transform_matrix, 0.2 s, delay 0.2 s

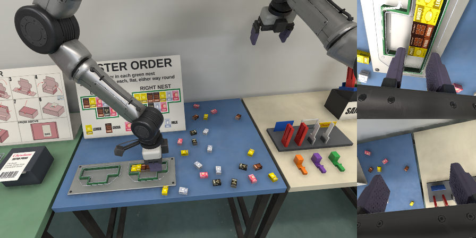R 269 -135 324, 37 0 -93, 0 -100 0, 94. L -10 291 36, 1 0 -100, 100 2 1, 35. Base. Camera -456 207 576, 78 0 -63, -6 -100 -6
right matrix: 0.927 0.001 0.374 0.269 0.001 -1.000 -0.002 -0.135 0.374 0.002 -0.927 0.324; gripper: 0.094
left matrix: -0.020 1.000 0.006 -0.010 1.000 0.020 -0.005 0.291 -0.005 0.006 -1.000 0.036; gripper: 0.035
base: 0.000 0.000 0.000

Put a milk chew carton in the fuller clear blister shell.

right matrix: 0.927 0.001 0.374 0.269 0.002 -1.000 -0.002 -0.135 0.374 0.002 -0.927 0.324
left matrix: -0.249 0.968 0.006 -0.009 0.968 0.249 -0.002 0.243 -0.003 0.005 -1.000 0.050
